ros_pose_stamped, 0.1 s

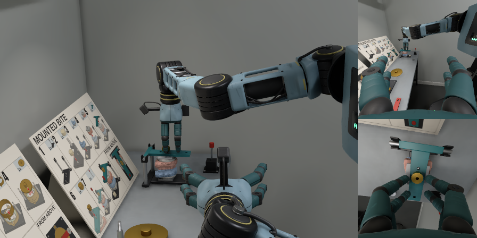R 358 -629 117, 1 0 -100, -31 -95 -1, 30, tips 18 -24 131, 19 23 131, -19 23 131, -19 -23 131. L 450 41 298, -34 -94 -7, -94 34 0, 112, tips 19 66 131, 19 -66 131, -19 -66 131, -19 66 131. Base. Camera 754 843 679, -26 -92 -30, -96 28 -3
right_pose: {position: {x: 0.3585, y: -0.6289, z: 0.1168}, orientation: {x: -0.988, y: 0.157, z: -0.003, w: 0.002}}
right_gripper: {position: 0.0304}
right_thumb: {thumb_x: 0.0183, thumb_y: -0.0237, thumb_z: 0.1313}
right_index: {index_x: 0.0186, index_y: 0.0229, index_z: 0.1305}
right_middle: {middle_x: -0.0186, middle_y: 0.0227, middle_z: 0.1308}
right_ring: {ring_x: -0.0186, ring_y: -0.0226, ring_z: 0.1308}
left_pose: {position: {x: 0.4503, y: 0.0414, z: 0.2984}, orientation: {x: 0.420, y: -0.599, z: 0.390, w: 0.560}}
left_gripper: {position: 0.1117}
left_thumb: {thumb_x: 0.0186, thumb_y: 0.0661, thumb_z: 0.1310}
left_index: {index_x: 0.0186, index_y: -0.0661, index_z: 0.1310}
left_middle: {middle_x: -0.0186, middle_y: -0.0661, middle_z: 0.1310}
left_ring: {ring_x: -0.0186, ring_y: 0.0661, ring_z: 0.1310}
base: {forward: 0.0000, left: 0.0000, turn_left: 0.000}

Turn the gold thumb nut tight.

right_pose: {position: {x: 0.3587, y: -0.6410, z: 0.1168}, orientation: {x: -0.988, y: -0.156, z: -0.002, w: -0.001}}
right_gripper: {position: 0.0306}
right_thumb: {thumb_x: 0.0183, thumb_y: -0.0236, thumb_z: 0.1313}
right_index: {index_x: 0.0186, index_y: 0.0232, index_z: 0.1306}
right_middle: {middle_x: -0.0186, middle_y: 0.0229, middle_z: 0.1308}
right_ring: {ring_x: -0.0186, ring_y: -0.0225, ring_z: 0.1308}
left_pose: {position: {x: 0.4502, y: 0.0413, z: 0.2985}, orientation: {x: 0.419, y: -0.599, z: 0.390, w: 0.560}}
